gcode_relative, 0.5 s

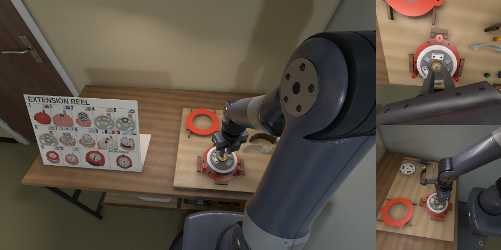R 375 43 907, 0 0 -100, 38 -92 0, 23. Base. Camera 16 159 1511, 62 4 -78, 7 -100 0

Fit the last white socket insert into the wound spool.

G91 G1 X50.0 Y-99.1 Z-1.7 A0.0 B-0.2 C-23.7 S22.7
